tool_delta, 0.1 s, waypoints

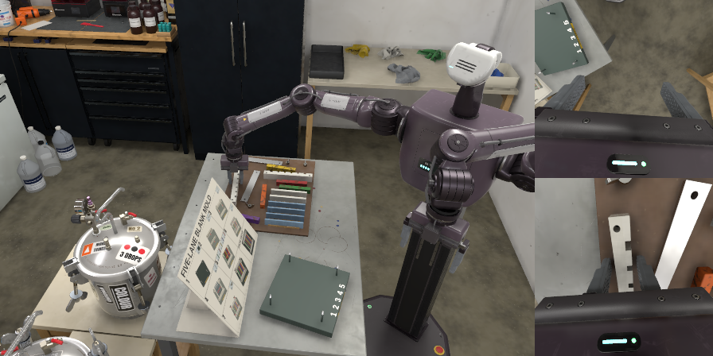R -139 1133 1407, 0 100 1, 100 0 -2, 36. L 370 758 667, 0 100 0, 76 0 -65, 110. Base. Camera 1162, 0 62 78, 100 1 0

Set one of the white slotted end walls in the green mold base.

R500500499499499501464 L500499500500500500500 B500500501
